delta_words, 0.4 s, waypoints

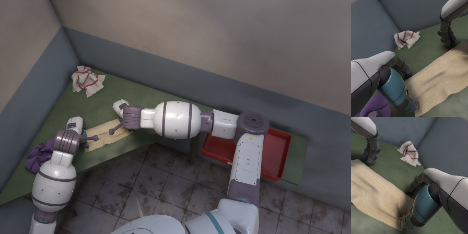R -238 1258 584, 0 100 1, -47 -1 88, 80, tips 21 8 154, 30 108 155, 6 108 155. L -417 1258 506, 0 100 0, 31 0 -95, 80, tips 22 -8 154, 30 -108 155, 6 -108 154. Base. Camera 1286, 0 90 43, 100 0 0

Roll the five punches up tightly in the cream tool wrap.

R left 1 down 12 tipaway 0 open 1t500500500i500500500m500500500 L down 11 tipaway 0 open 1t500500500i500500500m500500500 B500500500
